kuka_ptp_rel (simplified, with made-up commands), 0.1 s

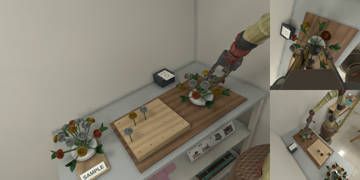R joints 11 -17 35 113 32 28 8, 532 -25 180, 45 17 -88, -61 -66 -44, 43. Torso joints 118. Base. Camera -161 455 761, 81 -5 -59, -21 -96 -20

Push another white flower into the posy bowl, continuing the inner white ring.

PTP_REL {A1 -0.08, A2 0.08, A3 0.07, A4 -0.03, A5 0.08, A6 -0.14, A7 -0.03}
GRIP(34.4)
